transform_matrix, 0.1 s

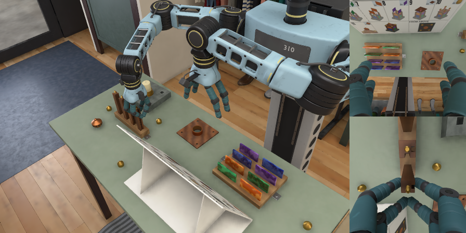R 471 -354 128, 0 0 -100, -100 1 0, 14, tips 19 -15 131, 19 15 131, -19 5 130, -19 -5 130. L 408 -52 314, 0 0 -100, 0 -100 0, 112, tips 19 66 131, 19 -66 131, -19 -66 131, -19 66 131. Base. Camera 902 434 895, -45 -59 -67, -74 67 -10
right matrix: -0.010 -1.000 0.000 0.471 -1.000 0.010 0.000 -0.354 0.000 0.000 -1.000 0.128; gripper: 0.014; thumb: 0.019 -0.015 0.131; index: 0.019 0.015 0.131; middle: -0.019 0.005 0.130; ring: -0.019 -0.005 0.130
left matrix: 1.000 0.000 -0.002 0.408 0.000 -1.000 0.002 -0.052 -0.002 -0.002 -1.000 0.314; gripper: 0.112; thumb: 0.019 0.066 0.131; index: 0.019 -0.066 0.131; middle: -0.019 -0.066 0.131; ring: -0.019 0.066 0.131
base: 0.000 0.000 0.000

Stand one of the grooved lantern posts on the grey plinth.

right matrix: -0.010 -1.000 0.000 0.471 -1.000 0.010 0.000 -0.354 0.000 0.000 -1.000 0.136; gripper: 0.001; thumb: 0.019 -0.002 0.125; index: 0.019 -0.005 0.121; middle: -0.019 -0.013 0.120; ring: -0.019 0.013 0.120
left matrix: 1.000 0.000 -0.001 0.408 0.000 -1.000 0.001 -0.052 -0.001 -0.001 -1.000 0.314
